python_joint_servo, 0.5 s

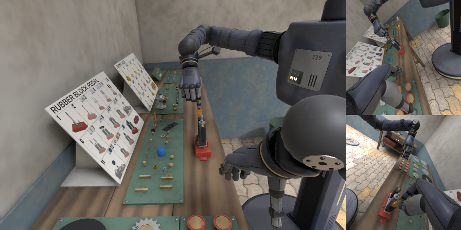R joints 108 62 -107 121 112 -46 -12, 435 -134 164, -9 12 -99, 43 90 7, 0, tips 16 39 124, 17 52 126, 7 45 63, -10 43 56, -22 42 51. L joints 52 48 -29 92 99 -102 -59, 496 265 141, 1 0 -100, 11 99 0, 96, tips 15 12 123, 21 -106 124, 4 -106 125, -13 -107 122, -28 -104 102. Torso joints 642. Base. Camera 708 494 447, -24 -87 -42, -95 30 -7
right.servo_j([1.890, 1.077, -1.862, 2.104, 1.956, -0.799, -0.203])
right.gripper.move(0.000)
right.move_thumb(0.016, 0.039, 0.124)
right.move_index(0.017, 0.052, 0.126)
right.move_middle(0.007, 0.045, 0.063)
right.move_ring(-0.010, 0.043, 0.056)
right.move_little(-0.022, 0.042, 0.051)
left.servo_j([0.909, 0.837, -0.514, 1.612, 1.729, -1.787, -1.034])
left.gripper.move(0.096)
left.move_thumb(0.015, 0.012, 0.123)
left.move_index(0.021, -0.106, 0.124)
left.move_middle(0.004, -0.106, 0.125)
left.move_ring(-0.013, -0.107, 0.122)
left.move_little(-0.028, -0.104, 0.102)
torso.move(0.642)
base.move(0.000, 0.000, 0.000)

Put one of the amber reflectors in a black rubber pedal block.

right.servo_j([1.917, 1.096, -1.926, 2.210, 1.728, -0.717, -0.063])
right.move_thumb(0.018, 0.050, 0.121)
right.move_index(0.018, 0.040, 0.121)
right.move_ring(-0.011, 0.042, 0.056)
right.move_little(-0.022, 0.042, 0.050)
left.servo_j([0.908, 0.836, -0.515, 1.610, 1.728, -1.787, -1.036])
